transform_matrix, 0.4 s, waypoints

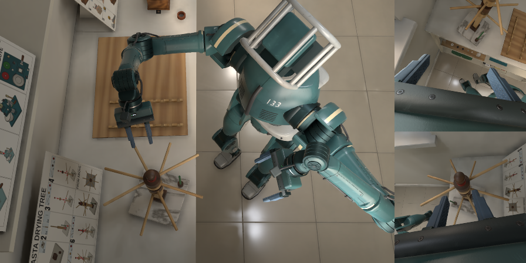R 518 -117 466, 28 58 -76, 89 -45 -1, 44. L 313 218 475, 46 -27 -85, -52 -85 -1, 110. Base. Camera 652 295 1614, -24 -26 -94, -76 65 1
right matrix: 0.352 0.893 0.281 0.518 0.678 -0.450 0.581 -0.117 0.645 -0.014 -0.764 0.466; gripper: 0.044
left matrix: 0.719 -0.523 0.457 0.313 -0.448 -0.852 -0.270 0.218 0.531 -0.011 -0.847 0.475; gripper: 0.110
base: 0.000 0.000 0.000

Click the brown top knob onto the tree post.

right matrix: 0.354 0.893 0.278 0.517 0.679 -0.450 0.580 -0.120 0.643 -0.016 -0.765 0.469
left matrix: 0.720 -0.523 0.457 0.313 -0.448 -0.853 -0.270 0.218 0.531 -0.011 -0.847 0.474
